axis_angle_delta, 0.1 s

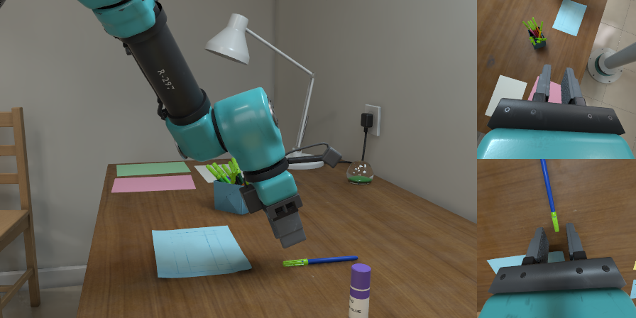R 788 -137 60, 33 -9 -94, -25 -97 0, 32. L 735 413 325, 5 -77 -63, -100 1 -9, 21. Camera 407 -750 327, 42 88 -21, 90 -43 0

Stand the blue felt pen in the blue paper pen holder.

right position: 1.2 -0.1 -1.5; rotation: 0.00 0.00 1.00 0.5
left position: 0.0 0.0 0.0; rotation: 0.63 0.66 0.41 0.1
